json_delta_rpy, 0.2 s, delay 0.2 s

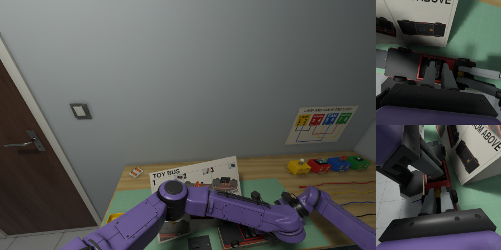R 552 -130 86, -41 63 -66, 83 55 0, 16. L 518 -73 97, 35 24 -91, 56 -83 0, 19. Base. Camera 130 40 720, 79 38 -47, 43 -90 0

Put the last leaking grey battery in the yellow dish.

{"right": {"grip": 0.00}, "left": {"position": {"x": -0.1, "y": 0.5, "z": -10.1}}}
